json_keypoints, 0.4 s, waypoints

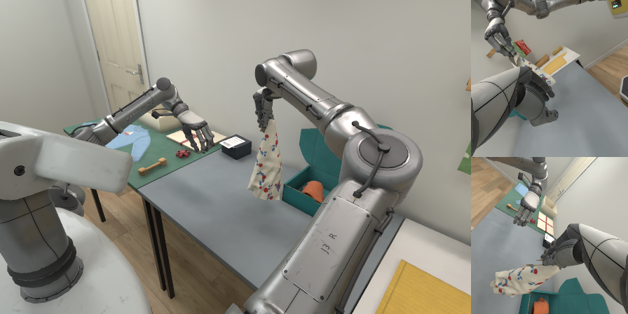R 691 152 383, 15 4 -99, 28 96 8, 0, tips 18 48 135, 27 55 136, 7 54 136, -12 47 130. L 615 385 232, 5 -31 -95, -6 95 -31, 30, tips 15 -28 134, 24 -73 135, 7 -74 135, -12 -74 132. Base. Camera 52 -313 724, 63 58 -51, 68 -73 1
{"right": {"points": [673.5, 147.5, 501.8, 688.5, 142.9, 382.4, 694.1, 162.0, 384.1], "thumb": [18.1, 48.3, 135.2], "index": [27.2, 55.3, 136.1], "middle": [6.6, 53.9, 136.2], "ring": [-11.6, 47.0, 129.5]}, "left": {"points": [609.2, 422.7, 346.4, 613.6, 408.8, 224.7, 616.6, 361.8, 240.3], "thumb": [14.9, -28.0, 133.8], "index": [24.5, -73.4, 135.1], "middle": [6.7, -74.0, 135.2], "ring": [-11.5, -74.1, 131.8]}, "base": [0.0, 0.0, 0.000]}

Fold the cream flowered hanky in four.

{"right": {"points": [675.8, 162.4, 454.3, 691.5, 156.4, 335.0, 698.7, 174.9, 336.7], "thumb": [22.2, 83.4, 118.0], "index": [20.2, 34.8, 126.6], "middle": [5.7, 43.4, 130.1], "ring": [-11.5, 46.7, 129.4]}, "left": {"points": [614.0, 427.8, 345.7, 615.5, 413.8, 224.1, 619.2, 367.4, 239.3], "thumb": [15.2, -27.9, 133.8], "index": [24.7, -73.4, 135.7], "middle": [6.7, -73.7, 135.0]}}
